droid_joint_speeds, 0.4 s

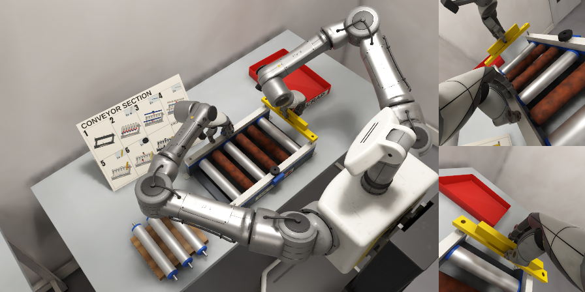R joints 109 48 -105 108 -83 99 -18, 503 -179 165, 0 0 -100, 4 -100 0, 11, tips 16 36 134, 25 63 135, 7 64 135, -11 63 131. L joints 79 53 -72 103 113 -56 -40, 609 77 119, 1 -1 -100, 13 99 -1, 37, tips 14 -22 134, 25 -76 135, 6 -75 134, -11 -80 131. Torso joints 695. Base. Camera -102 595 1303, 47 -34 -82, -62 -79 -3

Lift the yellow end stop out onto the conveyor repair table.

[-0.03, -0.02, -0.01, -0.01, -0.02, -0.02, 0.01, 1.00, 0.000, 0.000, 0.000, 0.000, 0.000, 0.000, 0.000, 0.000, 0.000, 0.000, 0.000, 0.000, 0.02, -0.02, -0.09, 0.24, -0.17, 0.16, 0.27, 0.60, 0.000, 0.000, 0.000, 0.000, -0.003, 0.003, 0.000, 0.002, 0.000, 0.001, 0.000, 0.003, 0.016, 0.000, 0.000, 0.000]
